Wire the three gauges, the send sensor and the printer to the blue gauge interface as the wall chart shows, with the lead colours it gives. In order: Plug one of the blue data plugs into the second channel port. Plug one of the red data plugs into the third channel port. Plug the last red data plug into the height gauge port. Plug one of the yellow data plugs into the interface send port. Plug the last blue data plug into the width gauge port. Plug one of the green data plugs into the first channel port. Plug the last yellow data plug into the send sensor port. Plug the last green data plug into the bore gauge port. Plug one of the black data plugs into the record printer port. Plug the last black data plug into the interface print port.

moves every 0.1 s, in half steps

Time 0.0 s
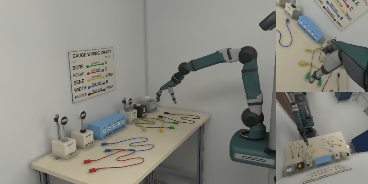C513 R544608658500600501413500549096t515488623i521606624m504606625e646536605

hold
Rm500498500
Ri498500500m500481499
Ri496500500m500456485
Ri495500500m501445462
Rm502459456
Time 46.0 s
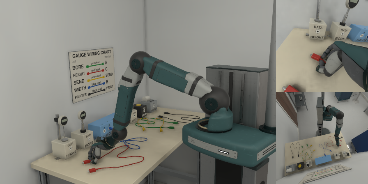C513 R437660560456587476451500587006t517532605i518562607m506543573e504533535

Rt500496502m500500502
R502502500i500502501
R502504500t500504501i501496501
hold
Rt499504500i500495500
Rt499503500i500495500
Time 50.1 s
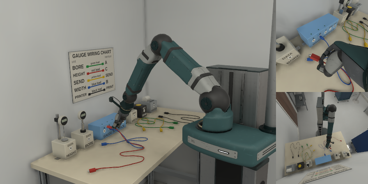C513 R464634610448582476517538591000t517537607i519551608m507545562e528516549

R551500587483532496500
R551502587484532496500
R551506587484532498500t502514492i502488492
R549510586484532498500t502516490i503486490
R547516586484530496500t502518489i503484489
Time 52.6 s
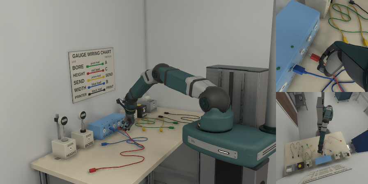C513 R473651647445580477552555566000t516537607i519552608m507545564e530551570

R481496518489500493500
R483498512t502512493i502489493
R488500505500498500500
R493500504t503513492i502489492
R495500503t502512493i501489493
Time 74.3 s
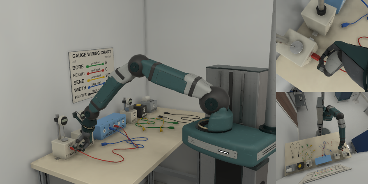C513 R417648570436570467535564568000t518539607i519553609m507546562e502537534

R495498503t502515491i503485490m500500499
Rt501510494i502491493m500499502
Rt501500499i500501497m500499504
Rt501494500i499509499m500499508
Rt500492501i498509499
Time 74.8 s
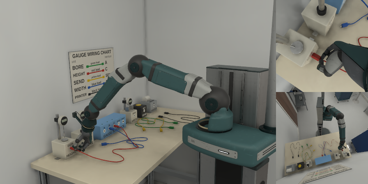C513 R417648570436570467535564568000t518537606i519556607m507544566e502537535

Rt500492501i499509500m499500505
Ri499505500
Rt500499500i500501501m500500502
Ri500499500m500500502
R506494501t500501499i500498500m500500502
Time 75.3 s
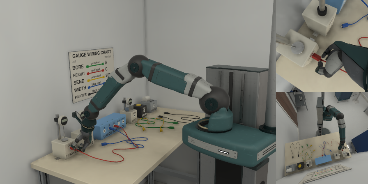C513 R416648570436570467535564568009t518530607i518564608m506544572e502537535

R513486505500502500500m500500502
R525476508t500501500
R533470506500504500500
R543466494m500500501
R548464483
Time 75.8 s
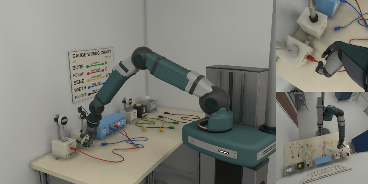C513 R425641570435570469536564568007t518531607i518563608m506544574e507529534

R549466475
R547470475
R541476477
R531482483
R517490490
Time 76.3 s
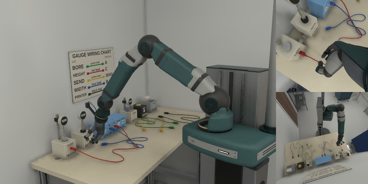C513 R435635565435570469536564568007t518531607i518563608m506544574e514517531

hold
hold
hold
R501498488502494500500
R502498474504486499500
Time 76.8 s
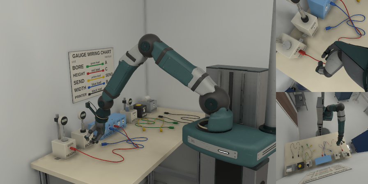C513 R435634563436570468534563569007t518531607i518563608m506544574e514516530

R504496460506478500500
R505494448510470500500
R506490434512462501500
R505490421514456501500
R505490415516452502500
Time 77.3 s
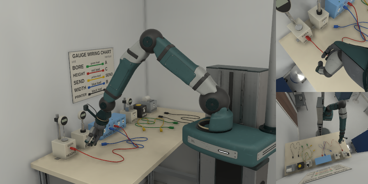C513 R437633547448574456509555583007t518531607i518563608m506544574e515511524

R506490411516450502500
R506490409516450502500
R506488409518450502500
R504490408517450504500
R504490410517450504500
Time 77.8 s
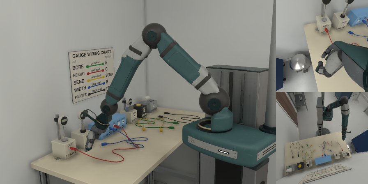C513 R440630524468580450469541586007t518531607i518563608m506544574e518506514

R504490410517450504500
R506488411517450504500
R506490409517452504500
R505490413517454504500
R505492421516458504500
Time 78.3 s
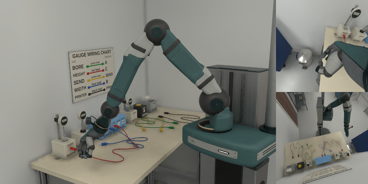C513 R442628503486588454433526570007t518531607i518563608m506544574e520502505

R505492431514462503500
R504494443511470505500
R502496457507478504500
R500498473
R500498490500496500500
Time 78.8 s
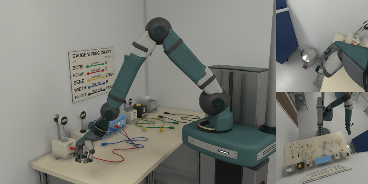C513 R443627492493591458420519556007t518531607i518563608m506544574e521501500

hold
R500500498
hold
hold
B498500499
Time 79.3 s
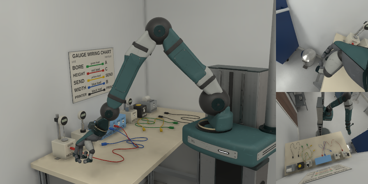C513 R443627492493591458420519556007t518531607i518563608m506544574e521501500

B491500496
B481500491
B471500486
B461501482
B453501478
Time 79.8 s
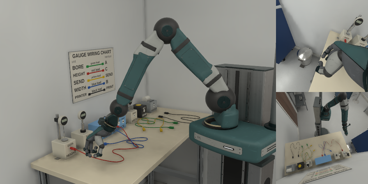C513 R453627507491591459422519560007t518531607i518563608m506544574e529501509

R501498502 B445501476
B439501474
B434502470
B431502468
R500500500500500500500 B429502469
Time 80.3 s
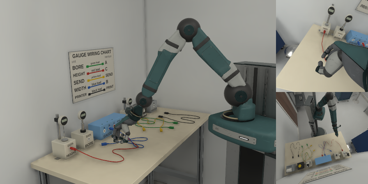C513 R480627541487591460429519567007t518531607i518563608m506544574e555501534

B428502470
B429502469
B432502470
B437502472
B442502475
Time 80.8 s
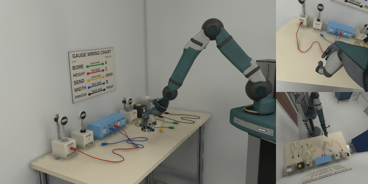C513 R512627574482591462437519575007t518531607i518563608m506544574e586501559

B449501479
B457501482
R499502498 B466501485
B475501489
B486500495
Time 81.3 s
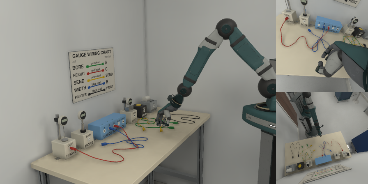C513 R531627589480591463441519578007t518531607i518563608m506544574e606501572

B496500497
B505500491
B513500479
R500500502 B521500466
R500500502 B528499454
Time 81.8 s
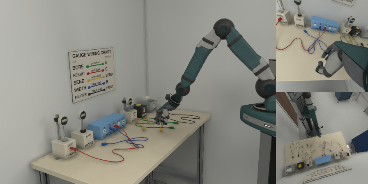C513 R528627597478591464446519582007t518531607i518563608m506544574e603501574

B534499443
R500500502 B539498434
B543497428
R500500502 B547497422
B549497421
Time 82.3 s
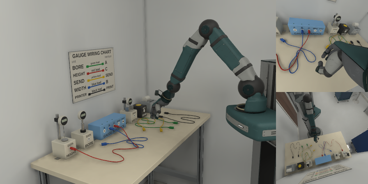C513 R520627625470591471468519593007t518531607i518563608m506544574e589501584

B549496419
B548496419
R501500502 B547496423
B544497430
B540497436
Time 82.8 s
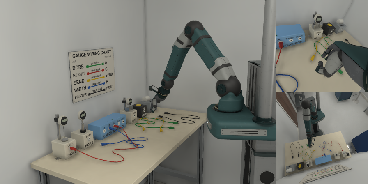C513 R520627658463591480495519598007t518531607i518563608m506544574e574501600

B534498445
R502500499 B527498456
R500500498 B520499467
B513499479
R500498498
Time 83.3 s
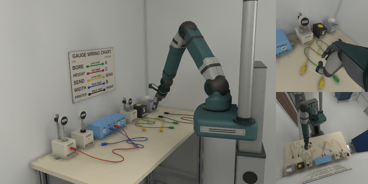C513 R522627673461591485508519598007t518531607i518563608m506544574e568501610

R500498498
hold
hold
hold
hold
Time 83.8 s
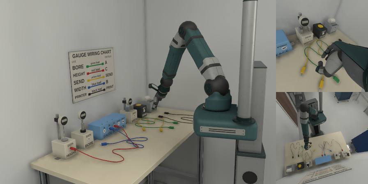C513 R522627673461591485508519598007t518531607i518563608m506544574e568501610

hold
R498502500503494497500t499492500i499508500 B500500500
R494506499505488495500
R490510498508480492500
R486514497511472488500
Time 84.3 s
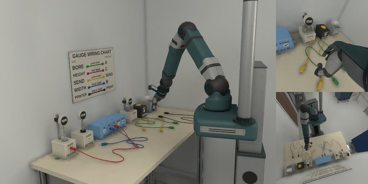C513 R521628672466593485498515599018t517524607i517570608m506544574e567502610

R484516496516466485500
R483520496518460484500
R479522495519458482500
R477522494521456481500
R479524493521456481500
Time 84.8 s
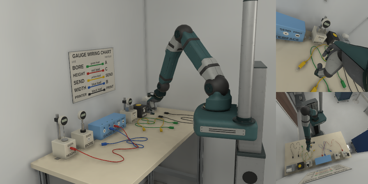C513 R517634672487599493463501593019t517524607i517571608m506544574e563506613

R480524491523456481500
R480524491523456481500
R480524491524456479500
R480524491524456479500
R480526491524458479500
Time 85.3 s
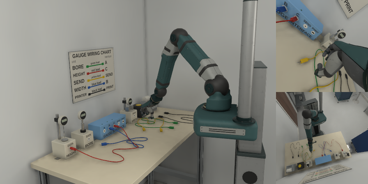C513 R513640670504599513429494570019t517524607i517571608m506544574e558510615

R480526491524458479500
R480526491526458480500
R482524489525460482500
R482522489523464481500
R483522492520468484500
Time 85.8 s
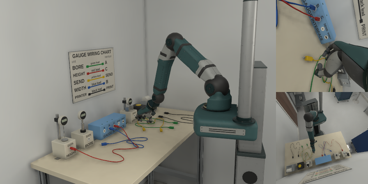C513 R509647669513592537408497539019t517524607i517571608m506544574e552516616

R487518495517474488500
R491514494513482491500
R495508497510486494500
R497504497
R498502500500498498500
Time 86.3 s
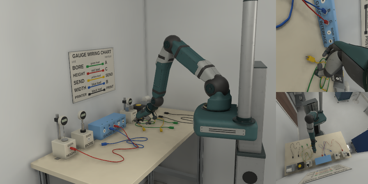C513 R507649668513587547404500527019t517524607i517571608m506544574e549519616

R500500500
hold
hold
R500512500
R500526500
R500536500
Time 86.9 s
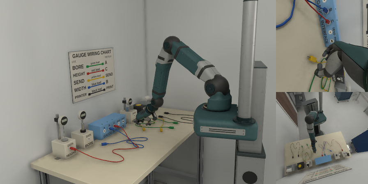C513 R507652668513587547404500527019t517524607i517571608m506544574e548521617

R502538500
R502534500
R500526500t501505500i501495500
R500514498
Ri501495500
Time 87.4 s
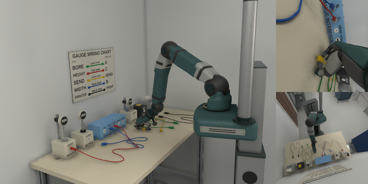C513 R507659669513587547404500527014t517527607i517567607m506544574e545527620

Ri500496500
Rt500501500
R500502500t500501500
Rt500502499i500496499
Rt501509496i502489496m500500497
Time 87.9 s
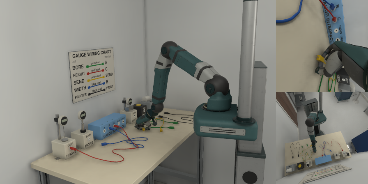C513 R507659668513587547404500527009t517530606i518564607m506544574e545527620

R500502500498502501500t502514493i503485493
R501500502484516506500t501509496i502491496m500500497
R501500502470532511500t500505499i500495499m500500497
R501502502465542516500t499500500i499499500m500500497
R501502502465546518500t500499500m500500497
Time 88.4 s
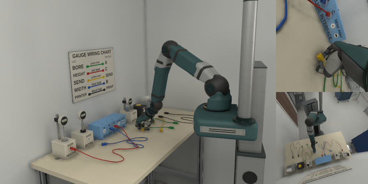C513 R507659668514595529411499545004t518533605i518560607m506544569e547526621

R501502502466550522500t500498500i500500501m500500497
R504502501467554525500
R504502501470556528500t500499501i500501501m500500501
R504502501474556531500i500500501m500500503
R504502501477556534500m500500504
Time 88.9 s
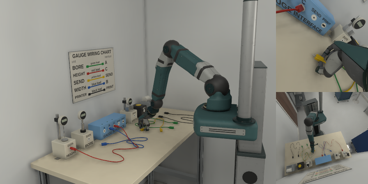C513 R507660667496600498442500582007t518530606i518560607m506544568e548525622

R504502501481554536500
R502502499485550537500m500500502
R502504499488548538500i500500499
R502504499492544541500m500500501
R502504499495536538500t500502500i500498499m500500501
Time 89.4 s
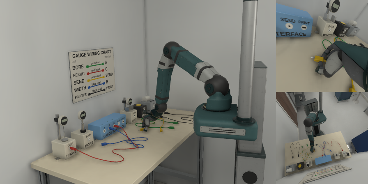C513 R506660667460591494484500599007t518531606i518561607m506544571e549528624

R502504500496522524500t500508497i501493497m500499500
Rt502515493i503486492m500500498
Rt502521488i504481487m500500497
R500500500502500500500i503481487m500500497
R500490500t501521488i501480487m500500497
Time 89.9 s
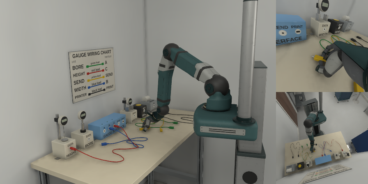C513 R506660667450587497494500600004t519533606i520559607m506544569e548530625

R500480500t502520489i503481489m500500497
R500464500t501516491i503485491m500500497
R500454500t500512493i502488493m500500497
R500452500t500510494i502490494m500500497
R500458500
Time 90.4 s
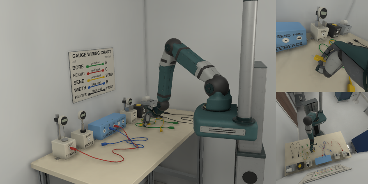C513 R506651667450587497494500600004t519533607i518559608m507544564e551522621

R498474500m500501498
hold
hold
R500500500
R500498500
R495492497495504503500
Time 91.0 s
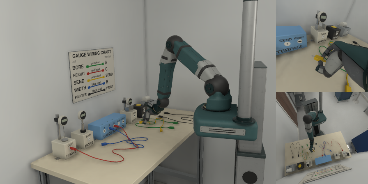C513 R506647667450587497494500600004t519533607i518559608m507545562e552519620

R489486493488508505500
R482476489482514508500
R474470487477518511500
R467464484470524511500
R462462478466528512500
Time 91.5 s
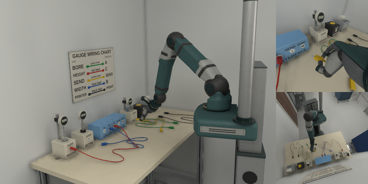C513 R500641663442581489507518598004t519533607i518559608m507545562e553514615

R461468476464532512500
R457478475462534511500t499510494
R455492474463534509500t499512493i502488493
R452506476465534508500t499511494i502489494
R449526483470532505500t500513493i503487492
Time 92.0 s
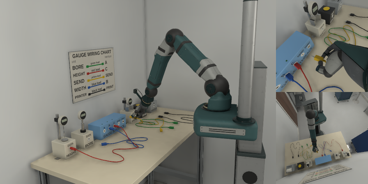C513 R489636657431570484531549581004t518533607i518559608m507545562e550511609

R448542493475526502500t501515491i503485490
R453548505485516501500t501518490i503483489
R466546512t502519488i502482487
R476536513500500500500t502521487i502480486
R485526511
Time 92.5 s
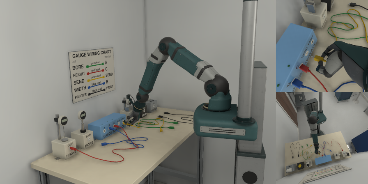C513 R478647658428568484540559570004t518533607i519559608m507545562e541522612

R492514506t502518489i503483488m500501500
Rt501514492i502486491m500501499
Rt501510495i502490494
Ri500490494
hold
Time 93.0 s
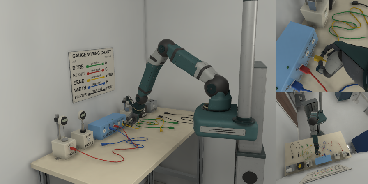C513 R477649658428568484540559570004t518533607i521559608m506546562e540524613

hold
hold
hold
hold
R493498504496504499500
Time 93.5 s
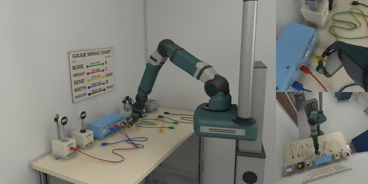C513 R477649659428568484540559570005t518533607i519559608m506546561e540524613

R488496507492510498500
R487496509490510498500
R490498508492508498500
R492500506
R493500504498502500500
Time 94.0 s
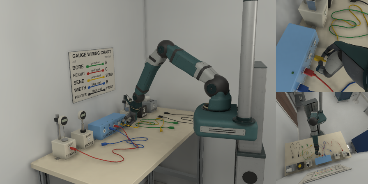C513 R474648660428568485546562564005t518533607i519559608m506546561e539525613

R495500503
R495500503
R493498504
R493498504
hold
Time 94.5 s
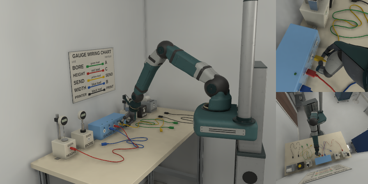C513 R473648661428568485546562563005t517533607i519559608m506546561e539526613

R497500503t502512494i502488493m500500501
Rt502514492i502486491
Rt502516491i503484490
Rt502518489i502482488
Rt503520488i501481486
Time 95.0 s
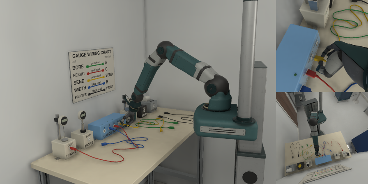C513 R472648662428568485546563563004t517533606i519559608m506546562e539526613

Rt504521487i504479485
hold
hold
R495500503
R493500504
R485500509
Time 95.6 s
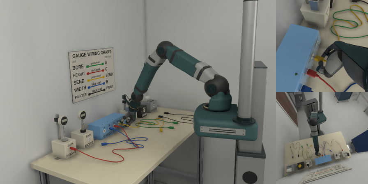C513 R472648662428568485546562563004t517533606i518559608m506546562e539526613

R483498512
R480498514
R477496517
R475496517
R480496514
